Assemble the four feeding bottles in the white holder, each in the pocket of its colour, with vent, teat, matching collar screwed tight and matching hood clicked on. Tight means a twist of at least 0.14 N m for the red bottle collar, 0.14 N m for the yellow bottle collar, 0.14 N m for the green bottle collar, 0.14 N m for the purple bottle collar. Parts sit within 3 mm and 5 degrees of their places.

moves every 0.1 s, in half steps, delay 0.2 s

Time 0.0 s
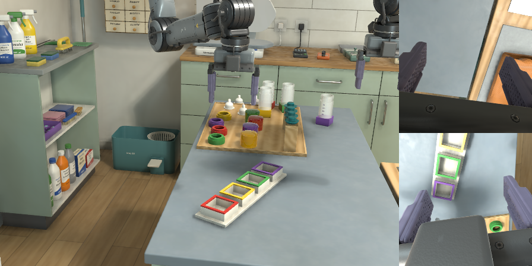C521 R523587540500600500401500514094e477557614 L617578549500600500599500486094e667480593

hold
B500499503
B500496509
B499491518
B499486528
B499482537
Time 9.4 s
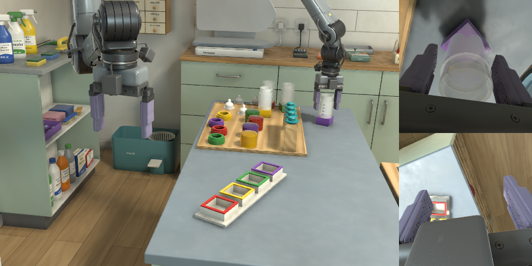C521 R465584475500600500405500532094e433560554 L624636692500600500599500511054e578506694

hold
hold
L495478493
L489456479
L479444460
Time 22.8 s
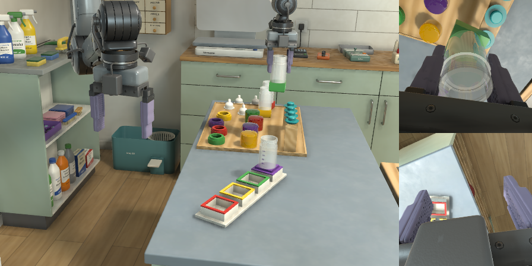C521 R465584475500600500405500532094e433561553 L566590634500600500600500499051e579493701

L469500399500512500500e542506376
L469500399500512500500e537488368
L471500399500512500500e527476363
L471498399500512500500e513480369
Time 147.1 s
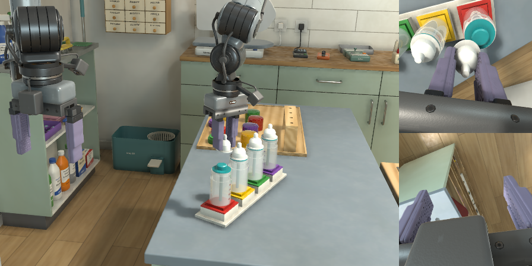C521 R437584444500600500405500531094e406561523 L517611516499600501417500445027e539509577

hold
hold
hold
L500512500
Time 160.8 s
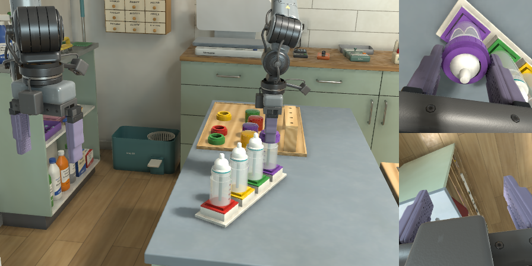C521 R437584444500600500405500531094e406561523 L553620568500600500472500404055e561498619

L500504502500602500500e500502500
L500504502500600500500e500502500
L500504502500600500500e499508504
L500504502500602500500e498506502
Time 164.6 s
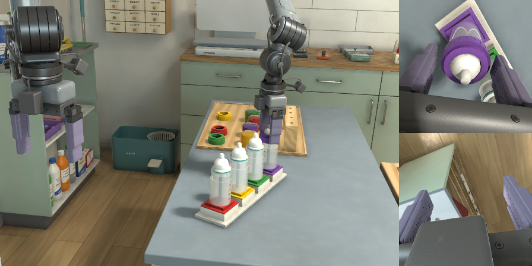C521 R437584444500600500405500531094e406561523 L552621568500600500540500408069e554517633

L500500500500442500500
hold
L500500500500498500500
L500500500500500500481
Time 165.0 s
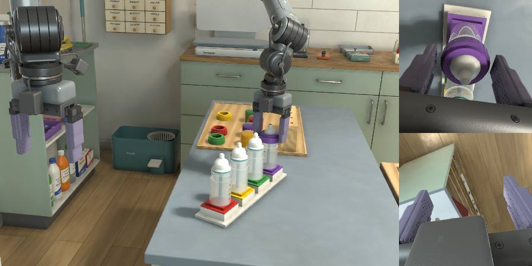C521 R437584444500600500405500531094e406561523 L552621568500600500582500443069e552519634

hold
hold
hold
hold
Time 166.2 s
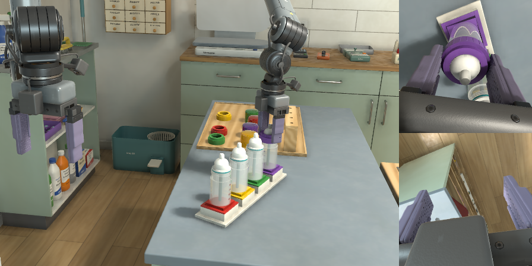C521 R437584444500600500405500531094e406561523 L553621568500600500527500404057e554516633

L498500500500598500500
L498500500500598500500
L500500500500598500500
L500500500500596500500
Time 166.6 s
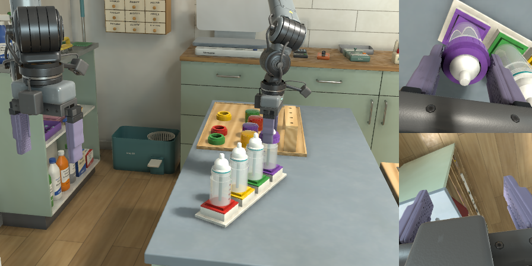C521 R437584444500600500405500531094e406561523 L552621568500600500453500412057e557511630

L500500500500598500500
L500500500500598500500e510476481
L500500500502596500500
L500500500502598498500
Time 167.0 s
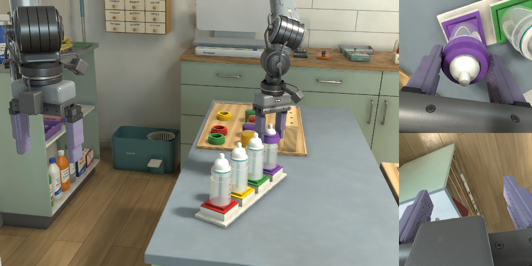C521 R437584444500600500405500531094e406561523 L552621568500600500405500468057e559507627

L500500502500598500500
L500500502500598500500
L500502500500598500500
L500502500502596500500e505474473
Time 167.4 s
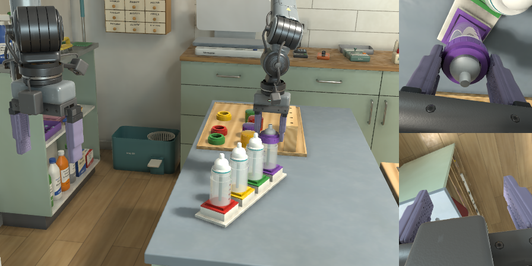C521 R437584444500600500405500531094e406561523 L552621568500600500409500542057e560502623

L500500500500596498500
L500500500500592498500
L502500500500556500500
hold
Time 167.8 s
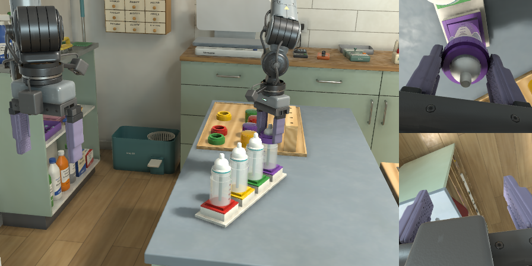C521 R437584444500600500405500531094e406561523 L552621568500600500461500592057e561497618

hold
L500500500500500498500
hold
hold
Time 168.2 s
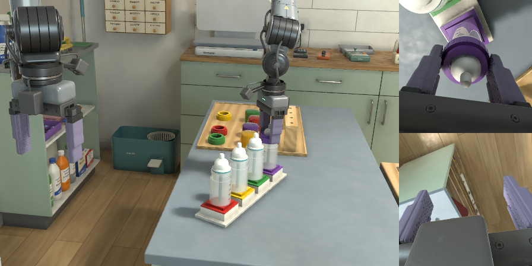C521 R437584444500600500405500531094e406561523 L552621568500600500468500595057e561496617

L500500500500500500512
hold
hold
hold
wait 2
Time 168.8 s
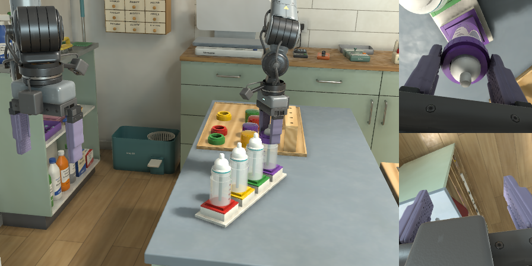C521 R437584444500600500405500531094e406561523 L552621568500600500468500595069e561496617

L500500500500492500500
L500500500500458500500
L500502500500422500500
L500502500500406500500
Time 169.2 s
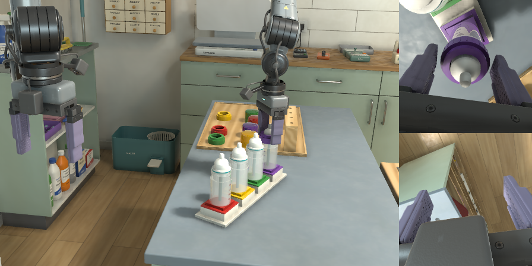C521 R437584444500600500405500531094e406561523 L552621568500600500462500592069e561497618

L502500500500404500500
L502500500500404500500
L500500500500402500500
L500500502500402500500
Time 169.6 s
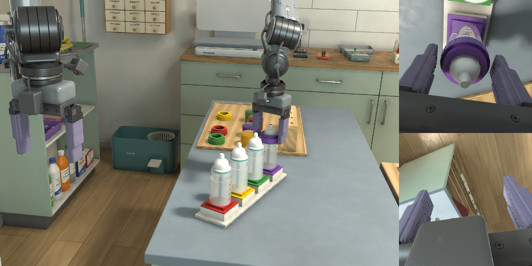C521 R437584444500600500405500531094e406561523 L552621568500600500410500544069e560503623

L500500500500404500500e496514515
L500500498500404500500
L500500500500402500500
L500500502500402500500
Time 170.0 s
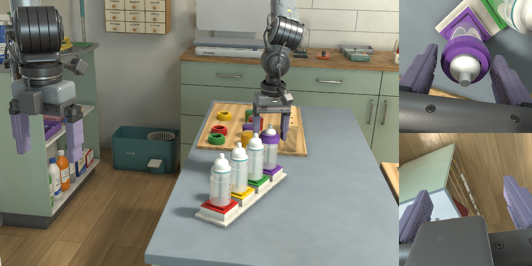C521 R437584444500600500405500531094e406561523 L552621568500600500404500471069e558507626

L500500500500404500500
L500500498500404498500
L500500500500404500500
L500500500500402500500
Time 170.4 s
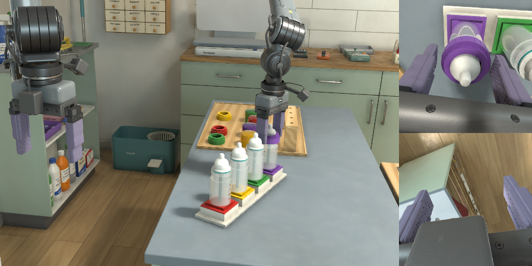C521 R437584444500600500405500531094e406561523 L552621568500600500450500413069e556512630

L500502500500402500500e491516509
L498502500500404500500
L500500500500404500500
L500500500500404500500
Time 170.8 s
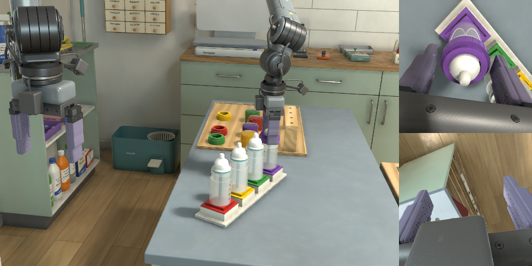C521 R437584444500600500405500531094e406561523 L552621568500600500523500403069e554516632

L500500500500410500500
L500500500500444500500
L500500500500482500500
hold
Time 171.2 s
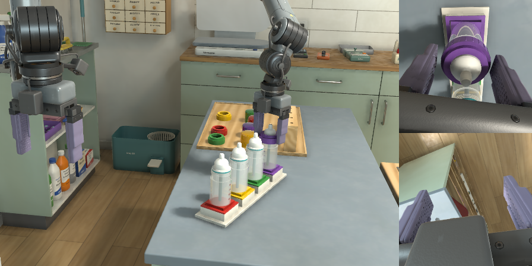C521 R437584444500600500405500531094e406561523 L552621568500600500580500439069e552520634

L500500500500500500482
L500500500
hold
hold
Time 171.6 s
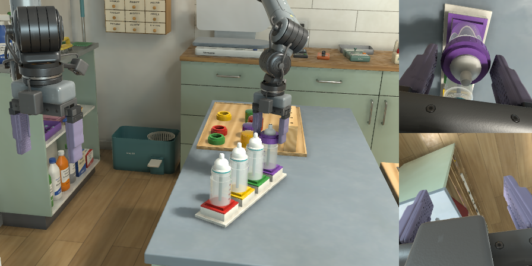C521 R437584444500600500405500531094e406561523 L552621568500600500582500442069e552520634

hold
hold
L500500500500508500500
L500500500500542500494
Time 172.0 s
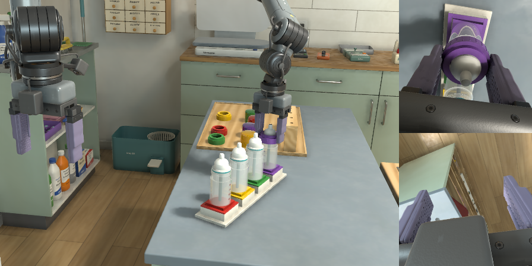C521 R437584444500600500405500531094e406561523 L552621568500600500582500442056e552520634

L500500500500580500500e513480492
L500500500500594500500
L500500500500596500500
L500500500500598498500
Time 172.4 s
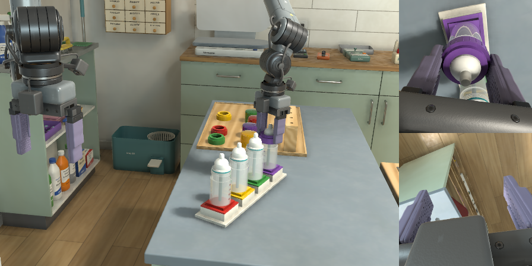C521 R437584444500600500405500531094e406561523 L552621568500600500543500410055e554517633

L500500500500598498500
L500500500500598500500
L500500500500598500500e510478485
L500500500500596500500
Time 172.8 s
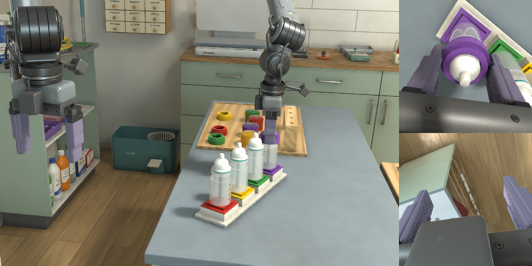C521 R437584444500600500405500531094e406561523 L552622568500600500469500405055e556513631

L500500500500596500500
L500500500500598500500
L500502500500598500500
L500502500500598500500e509474479
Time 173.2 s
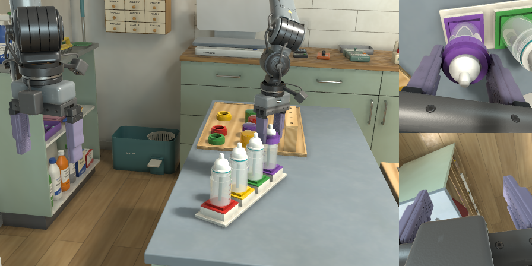C521 R437584444500600500405500531094e406561523 L552622568500600500412500452055e558508628

L500502500500598500500
L500502500500598500500
L500502500500598498500
L500502500500596498500
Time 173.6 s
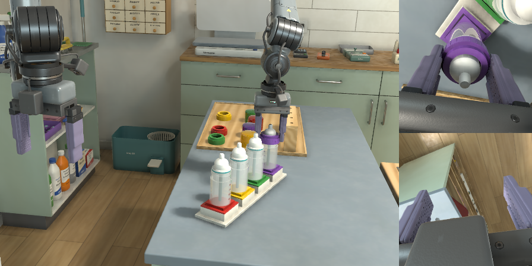C521 R437584444500600500405500531094e406561523 L552622568500600500403500526055e560503623

L500502500500596500500
L500502500500598500500
L500502500500590498500
L500500500500560498500
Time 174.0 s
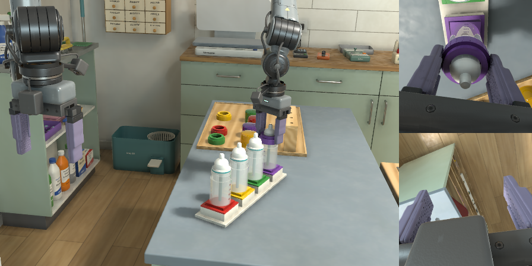C521 R437584444500600500405500531094e406561523 L552622568500600500446500584057e561498619

hold
L500500500500506500492
L500500500
hold
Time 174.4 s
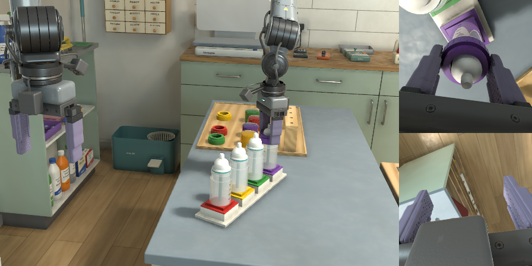C521 R437584444500600500405500531094e406561523 L552622568500600500469500595056e561497617

hold
hold
hold
L500500500500502500512
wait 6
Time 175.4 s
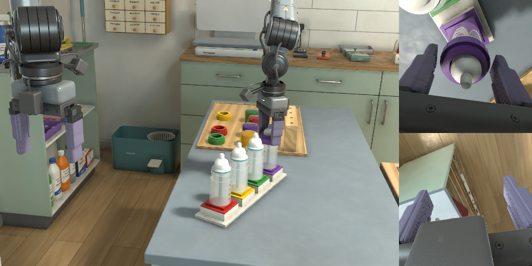C521 R437584444500600500405500531094e406561523 L552622568500600500469500595068e561497617

hold
L500474500
L498448502
L495426511
L485420528500494500505
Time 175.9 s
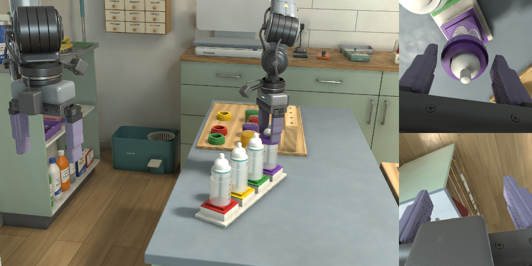C521 R437584444500600500405500531094e406561523 L552616568501600500470501595068e562493619

L471450556500466500500
L456486582500438502500e495514589
L449518591500426502500e490530592
L453534589500424500500e484534579
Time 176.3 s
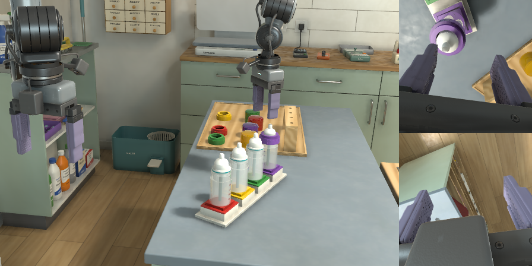C521 R437584444500600500405500531094e406561523 L546605580500600499447501585074e563488635

L455544587500426500500e481532569
L454548585500428500500e478530565
L456550582500430500500e472534564
L456550582500430502500e463536575
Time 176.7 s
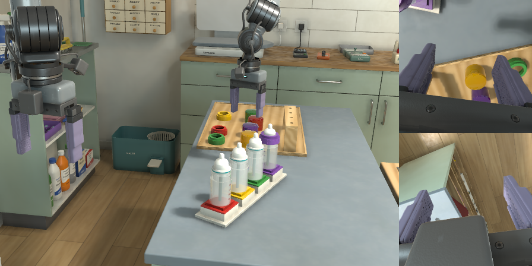C521 R437584444500600500405500531094e406561523 L536614599501600500409501542073e559495651

L456550582498430500500
L456550584500430500500
L456548582500430500500
L457546576498434500500
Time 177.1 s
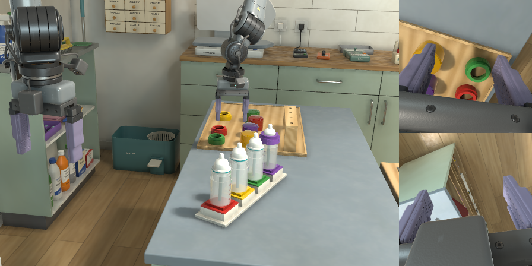C521 R437584444500600500405500531094e406561523 L526625618500600500401500488073e551502666

L466536563500446500500
L476526545500462500500
L489514522498480500500
L497504508
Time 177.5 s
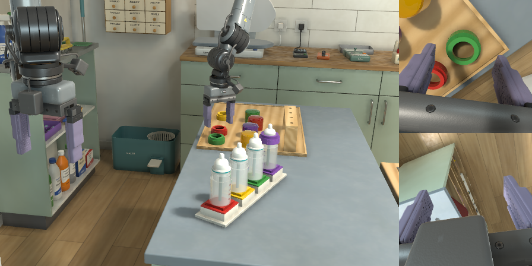C521 R437584444500600500405500531094e406561523 L518634632500600500414500448073e546504673

hold
hold
L500516498
L500534498
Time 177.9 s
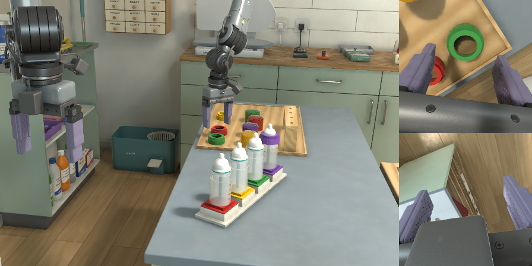C521 R437584444500600500405500531094e406561523 L518634633500600500416500446073e545504674

L500544498
L500548500
L500544500
L500532500e503524475
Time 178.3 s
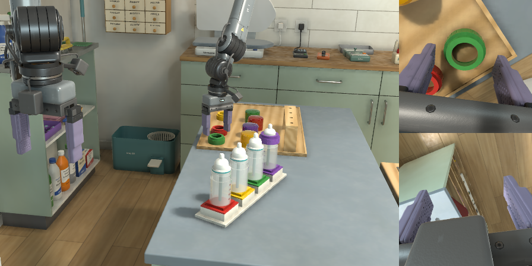C521 R437584444500600500405500531094e406561523 L518644633500600500416500446073e545511669

L500516500e504512483
L502504500e499504496
L500500502502500500500
L500500502502500500472
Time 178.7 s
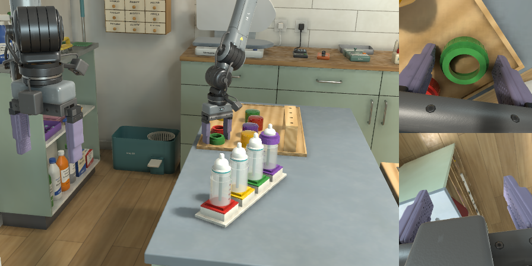C521 R437584444500600500405500531094e406561523 L518648632500600500416500446073e546514666

hold
hold
hold
hold
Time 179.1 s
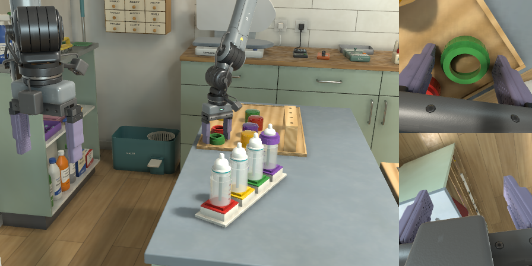C521 R437584444500600500405500531094e406561523 L518648633500600500416500446068e546514666

hold
hold
hold
L503478490
L505456477500494500500
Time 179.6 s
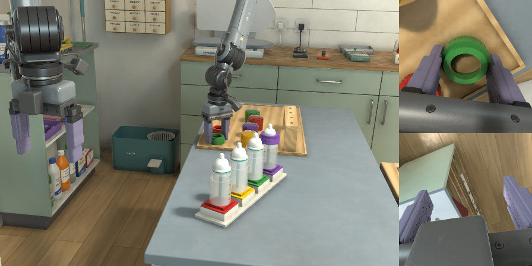C521 R437584444500600500405500531094e406561523 L518648633500600500416500446056e546514666

L514444454500470500500
L519442431500442500500
L522446419500424500500
L523450414500414500500
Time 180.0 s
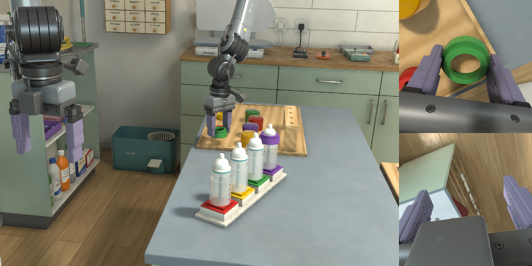C521 R437584444500600500405500531094e406561523 L520636623500600500431500428056e547509667

L521452413500410500500e517508459
L523454414500410500500e518508451
L525452412500410500500
L523452414500410500500
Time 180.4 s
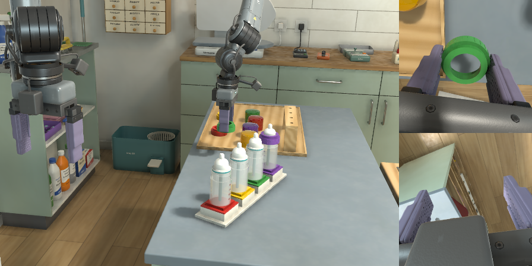C521 R437584444500600500405500531094e406561523 L526625603500600500491500400056e551510660

L523454414500410500500
L523454412500410500500
L523452412500410500500e513508430
L523454414500408502500e513502428
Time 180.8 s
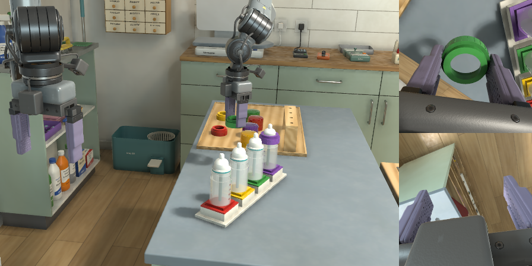C521 R437584444500600500405500531094e406561523 L531615584501600500557499418056e553513648

L523458414500408502500e514490422
L521464415500410500500e519472413
L523478414500412500500e515468409
L522492421500416500500e502488421
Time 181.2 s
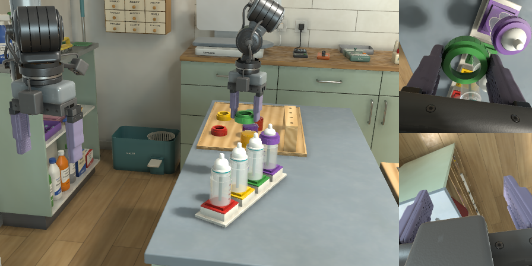C521 R437584444500600500405500531094e406561523 L536605565500600500597500474056e557511630

L516500435500432500500e494502440
L510504454500450500500
L509502475498474500500
L503502492498492500500
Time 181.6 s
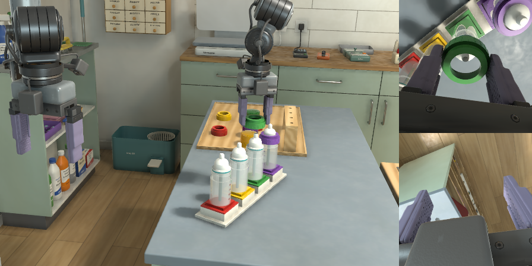C521 R437584444500600500405500531094e406561523 L540604550500600501596500527056e556510616

hold
hold
L500520502
L501540504
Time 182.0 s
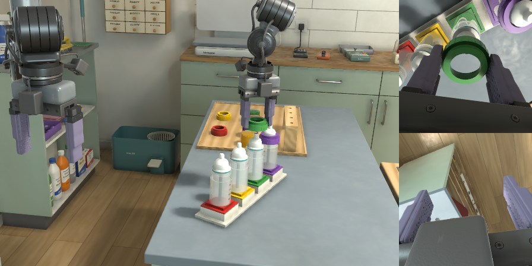C521 R437584444500600500405500531094e406561523 L540605549500600500595500530056e556510616

L499544504
L498536500
L500530498
L500530500
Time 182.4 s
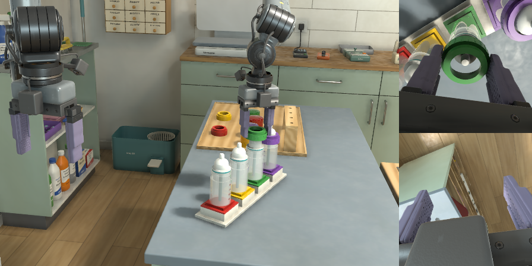C521 R437584444500600500405500531094e406561523 L540613549500600500595500530056e554514615

L500528500
L500526502502506498500
L500516500500542498500
L500504500500582500500e508478485
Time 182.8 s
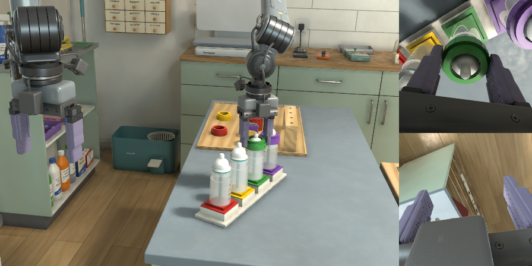C521 R437584444500600500405500531094e406561523 L540620550500600500596500528056e552517614

L500504502500598500500
L500504502502602500500
L498504502502602500500
L498504502500600500500e507472479
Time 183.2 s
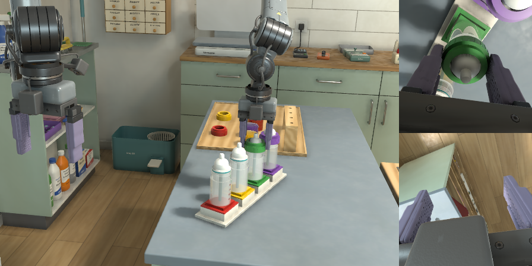C521 R437584444500600500405500531094e406561523 L540620549500600500592500460056e554512611

L498504502500600500500
L498504502502602500500
L498504502502602500500
L498504502500600500500
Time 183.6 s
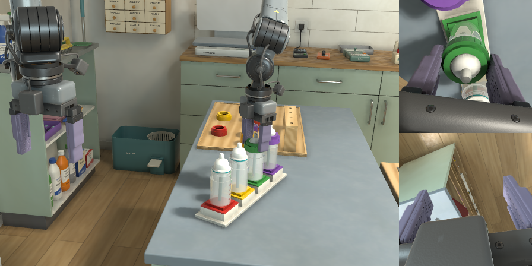C521 R437584444500600500405500531094e406561523 L540620549500600500538500407056e556506606

L498504502500600500500e500472470
L498504502502602500500e499478478
L498504502502602500500
L499504504502600500500e499498496
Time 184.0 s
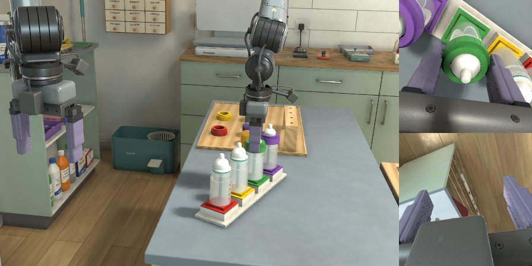C521 R437584444500600500405500531094e406561523 L540620549500600500462500408056e556500602

L499504504502600500500e498510502
L499504504502602500500e500500500
L500504502502600500500e498502496
L500504502502600500500e498504500
